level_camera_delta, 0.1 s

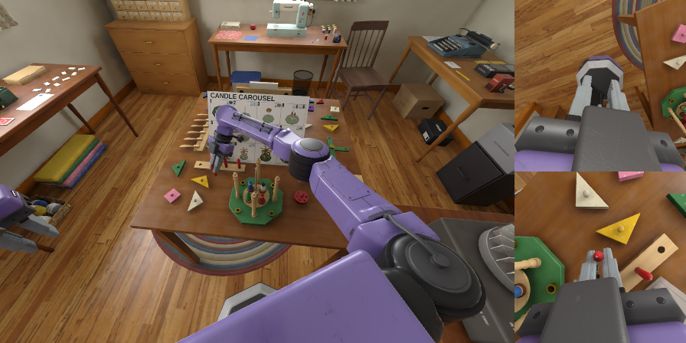R -172 581 469, -33 86 -38, -77 -1 64, 12. L -440 377 122, 0 100 0, 61 0 80, 27. Base. Camera 1426, 0 79 61, 100 0 0

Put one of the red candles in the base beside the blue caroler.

R534499489500474499495 L500500500500500500500 B500500500
